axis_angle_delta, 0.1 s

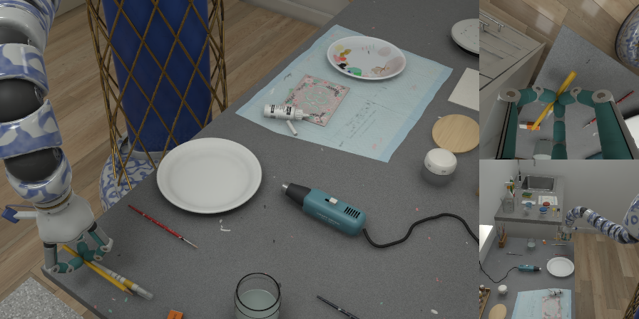R 802 -168 49, 4 11 -99, -70 71 5, 3, tips 0 -14 132, 6 4 131, -6 4 132. Camera 1344 3 782, -71 13 -70, 17 99 1

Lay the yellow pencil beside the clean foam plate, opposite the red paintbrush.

position: -2.5 3.4 0.6; rotation: 0.06 0.21 -0.98 2.6; gripper: 0.0; thumb: 0.0 0.3 -0.1; index: -0.3 -0.2 -0.3; middle: 0.4 -0.2 -0.3
